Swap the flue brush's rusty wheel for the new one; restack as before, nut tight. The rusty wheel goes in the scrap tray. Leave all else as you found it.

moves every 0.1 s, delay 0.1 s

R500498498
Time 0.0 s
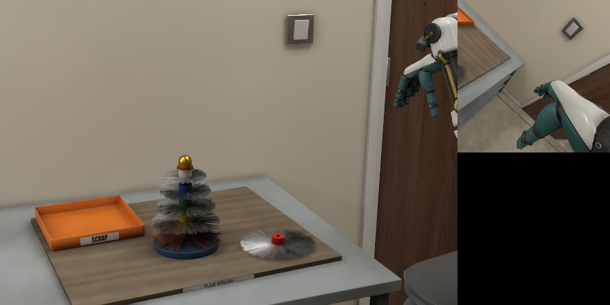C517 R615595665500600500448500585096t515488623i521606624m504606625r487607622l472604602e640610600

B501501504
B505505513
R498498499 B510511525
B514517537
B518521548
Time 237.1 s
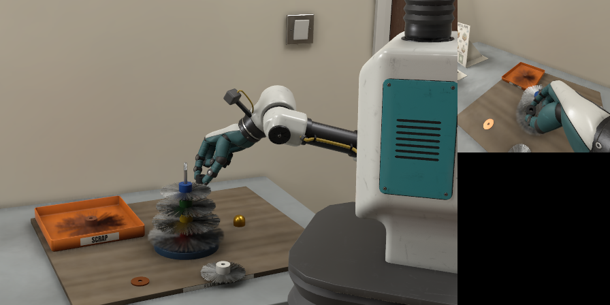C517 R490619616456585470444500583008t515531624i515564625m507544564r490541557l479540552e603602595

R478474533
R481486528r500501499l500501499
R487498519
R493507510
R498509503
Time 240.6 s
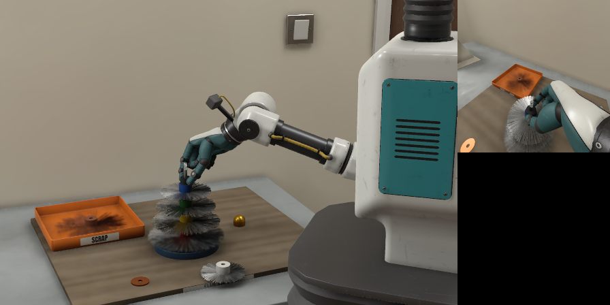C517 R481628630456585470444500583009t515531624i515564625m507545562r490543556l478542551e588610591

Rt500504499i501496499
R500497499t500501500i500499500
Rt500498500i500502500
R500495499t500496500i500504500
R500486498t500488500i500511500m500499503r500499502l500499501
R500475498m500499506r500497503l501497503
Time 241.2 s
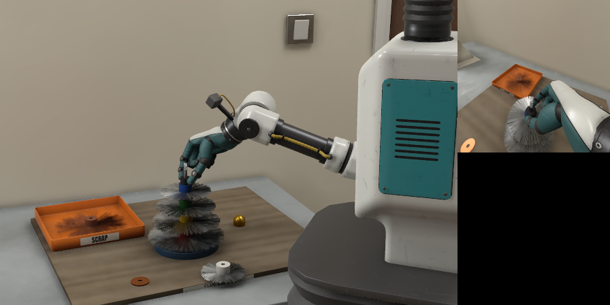C517 R481627630456585470444500583014t515527624i515567625m507545563r490543556l478542551e588609591

R500465499r500498506l500499504
R501462498m499500506r500499504l501499503
R504468493m499500506r500500503l501499505
R508479486r500500502
R514494476r500500502l500500504
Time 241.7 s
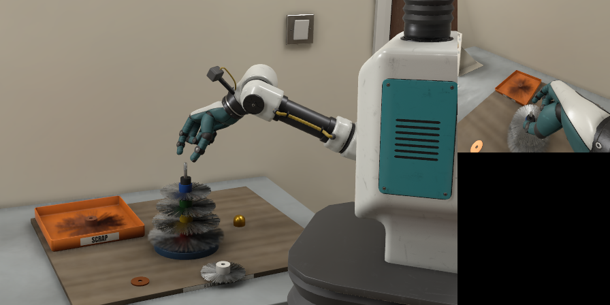C517 R482612628456585471444500583027t515518624i515576625m506544572r490540562l479539557e589603598

R519505468m500500501r500500502l500500502
R521519463r500500502
R521529463r500500502
R520537465
R518539469
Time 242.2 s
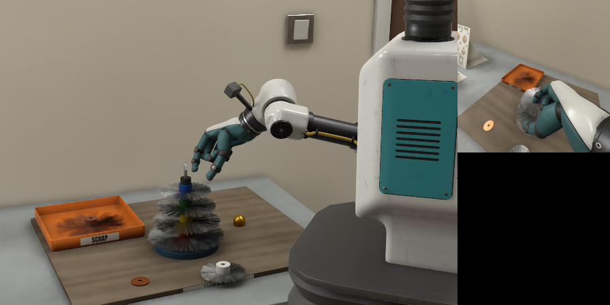C517 R492620613456585471444500583028t515517624i515576625m506544574r490540565l478539560e604599597

R516541470
R516542471
R515544473
R513545476
R510543483
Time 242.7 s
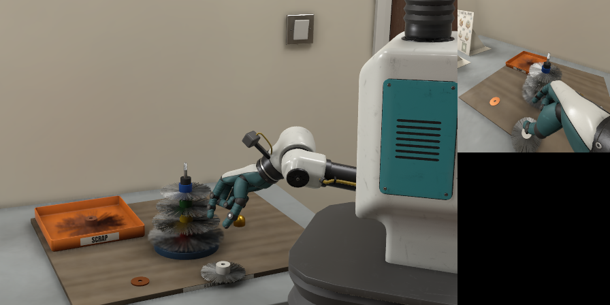C517 R500642599456585470444500583028t515517624i515576625m506544574r490540566l478539560e613614577

R506538489
R502530495
R500520498
R499509499
hold
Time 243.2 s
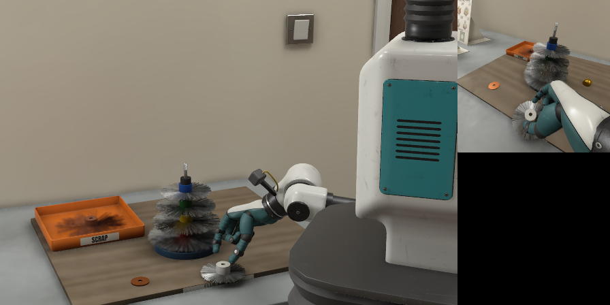C517 R503658595456585470444500583028t515517624i515576625m506544574r490540566l478539560e613622560

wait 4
R499499500
hold
R499499500
hold
hold
hold
R499506499t500505500i500495500
R499513500
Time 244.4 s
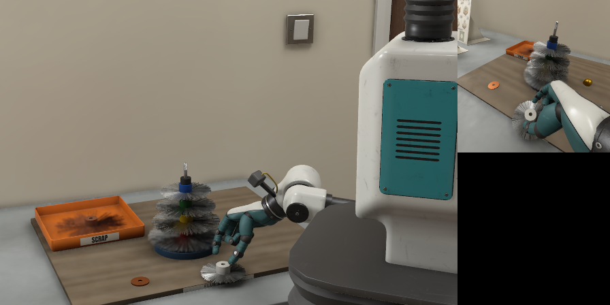C517 R503658595456585470444500583028t515517624i515576625m506544574r490540566l478539560e613623560

R499515500t500505500i500495500
R499512499t500504500i500495500
Rt500504500i500495500
R500501499t500504500i500495500
Rt500504500i500495500
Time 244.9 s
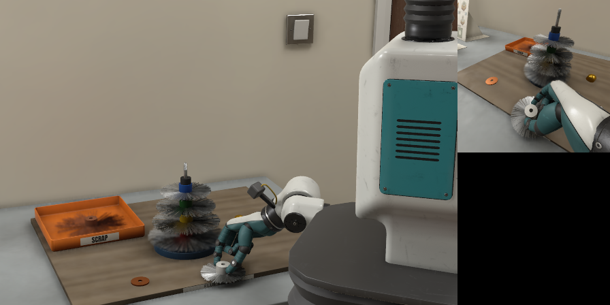C517 R502664595456585470444500583017t515524624i515569625m506544574r490540566l478539560e612624557

Rt500505500i500495500
Rt500502499i500498499
Rt500506498i501494498m500500499r500500499l500501499
Rt500510497i501490497m500500497r500500497l501500497
Rt500507499i501493499l501501497
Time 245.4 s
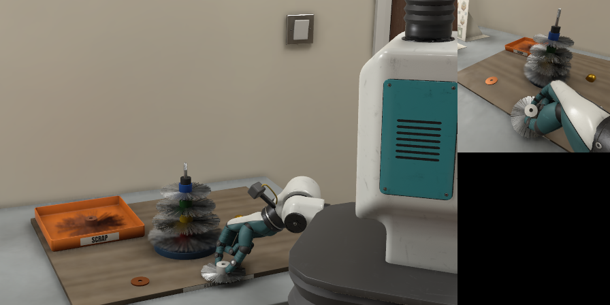C517 R503664595456585470444500583013t516527624i516566625m506544573r490540565l478539559e612624557

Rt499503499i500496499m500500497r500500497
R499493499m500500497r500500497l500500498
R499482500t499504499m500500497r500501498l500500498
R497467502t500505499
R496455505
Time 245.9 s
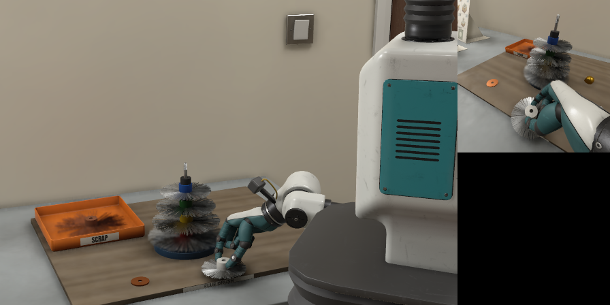C517 R503660595456585470444500583014t515526624i515565625m506544568r490540561l479540555e612623558

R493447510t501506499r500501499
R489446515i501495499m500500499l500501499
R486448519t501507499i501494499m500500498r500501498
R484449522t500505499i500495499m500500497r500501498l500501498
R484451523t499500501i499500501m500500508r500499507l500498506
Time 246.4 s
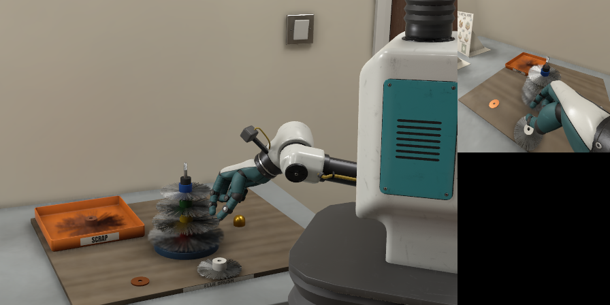C517 R498634602456585470444500583004t516533623i516560624m506544566r490542559l478541554e612613579

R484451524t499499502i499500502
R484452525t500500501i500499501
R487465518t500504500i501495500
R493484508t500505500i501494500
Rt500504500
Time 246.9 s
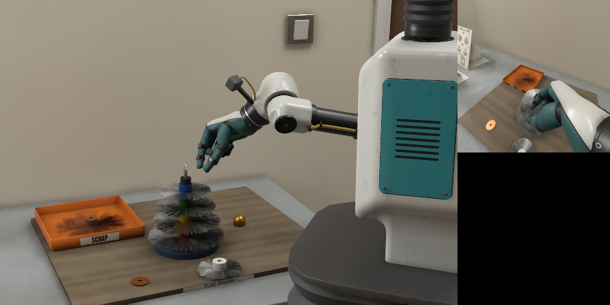C517 R491614614456585470444500583001t515535624i516557626m506544575r490540566l478539560e606593601

Rt500504500i500494500
R500500498t500495500i499502500
R501508495500501500500t500482500i499520499
R503519492500502500500t500480500i499523500
R506532488500504500500
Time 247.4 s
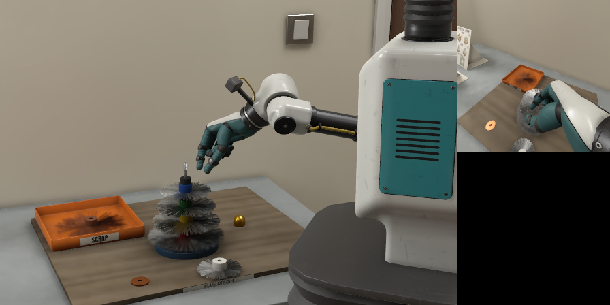C517 R492616613456585471445500583012t515527625i516564626m506544575r490540566l478539560e605594600

R509540485500505500500
R510545482500506500500
R510547482500506500500
R510548482500506500500
R510547483500505500500
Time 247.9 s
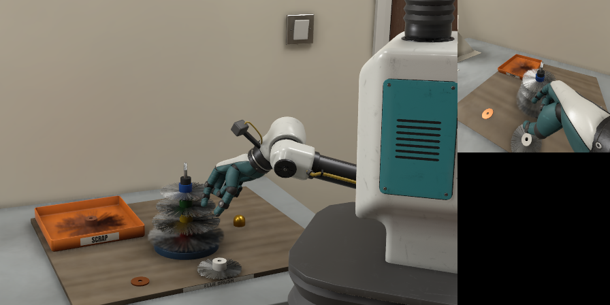C517 R496638606453585474452500588028t515517624i515576626m506544575r490540566l478539560e607615579

R509543484500505500500
R508536486501504500500
R506526490501503500500
R504517493500502500500
R501508496
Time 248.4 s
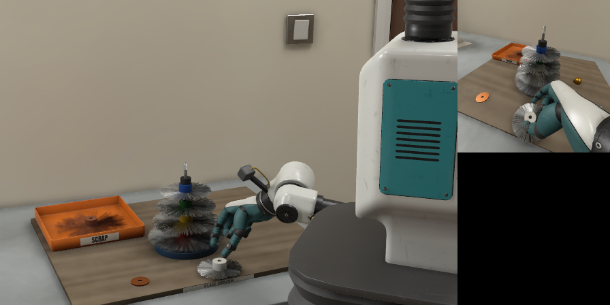C517 R500656599452585478459500591028t515517624i515576626m506544575r490540566l478539560e608626556

hold
hold
hold
R499505500t500505500i500494500
R499512500
R500515500t500505500i500494500
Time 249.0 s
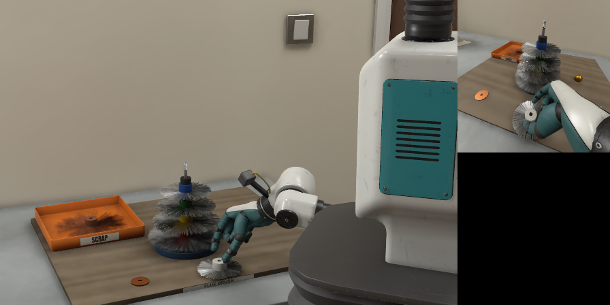C517 R501659599451585478459500591026t515518624i515575626m506544575r490540566l478539560e608626554

R500511500t500504500i500494500
R500506500t500504500i500494500
Rt500504500i500494500
Rt500504500
Rt500502500i500495499m500500499
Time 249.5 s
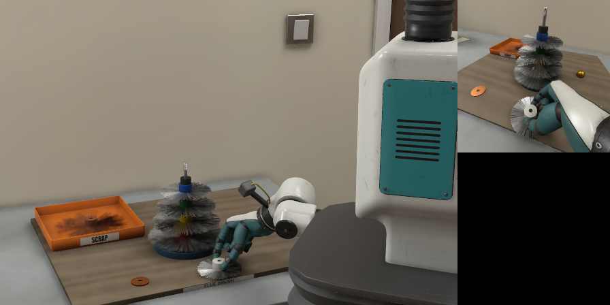C517 R501664599451585478459500591015t515525624i515566626m506544575r490540566l478539560e607627552

Rt500506498i501491497m500500497r500500498l501501498
Rt500510497i501489496r500500497l501501497
Rt500507498i501493498m500500497
Rt500505499i500497499m500500497r500500497l500500497
Rm500500497r500500497
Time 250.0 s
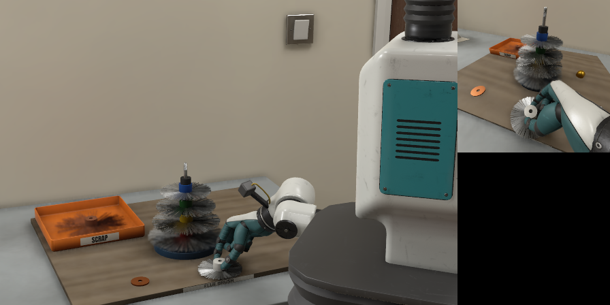C517 R501664599451585478459500591014t515525624i515563625m506544572r490541564l479539557e607627552

R499493499m500500497l500501498
R499482499r500501498
R499468500
R499456501
R497448502i501495499
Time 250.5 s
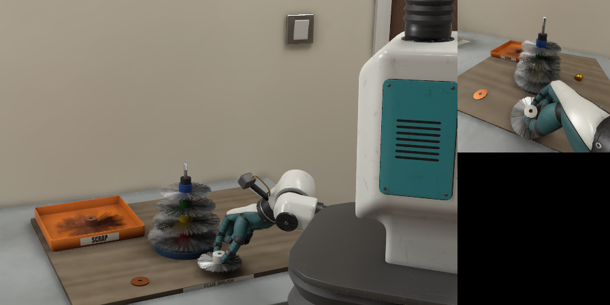C517 R501658599451585478459500591015t515525624i515564625m507544568r490541560l479540555e608626555

R496445504t500507499i501493499m500500499l500500499
R494445507500498500500m500500498r499501498
R492446510t500509499i501492498m500500497l500501498
R488449516500497499500t501510498i502491497r500501498
R484452522500496499500i502490497m500501498r500501498l500501498
